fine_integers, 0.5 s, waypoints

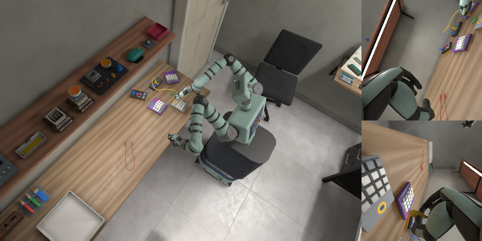R 606 128 111, 68 6 -73, 6 99 14, 3, tips 15 28 90, 15 49 92, 5 37 52. L 393 513 242, 38 24 -89, -92 23 -33, 14, tips 14 -21 90, 14 -58 91, 5 -36 62. Base. Camera 172 988 1533, 17 -44 -88, -82 -56 12
60568,12839,11145,1395,23909,1340,265,1501,2773,9040,1517,4858,9185,529,3740,5247,39310,51330,24156,-17022,20648,-755,1424,1392,-2052,9030,1420,-5833,9132,546,-3640,6208,0,0,0

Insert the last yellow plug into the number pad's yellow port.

60550,12899,7113,193,23254,1000,0,1580,3547,8711,1627,4208,8842,525,3740,5286,39353,51268,24188,-17015,20648,-738,1411,1371,-2055,9030,1414,-5801,9110,547,-3642,6219,-53,-93,-1
